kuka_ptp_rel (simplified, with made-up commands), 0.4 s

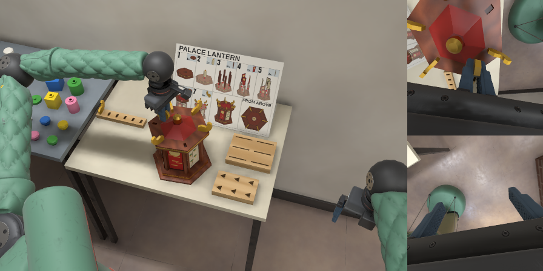R joints 14 113 6 118 119 -97 28, 510 -537 340, 0 0 -100, 0 -100 0, 110. L joints 108 42 -83 117 110 -101 -19, 625 113 282, 0 1 -100, -99 10 1, 8. Torso joints 466. Base. Camera -48 -439 1236, 54 33 -78, 50 -87 -2

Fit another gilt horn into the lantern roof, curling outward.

R: PTP_REL {A1 -0.11, A2 0.10, A3 0.11, A4 0.09, A5 0.05, A6 0.08, A7 0.10}
L: PTP_REL {A1 -2.21, A2 -7.93, A3 1.98, A4 0.16, A5 -0.91, A6 0.66, A7 -17.03}
L: GRIP(0.0)
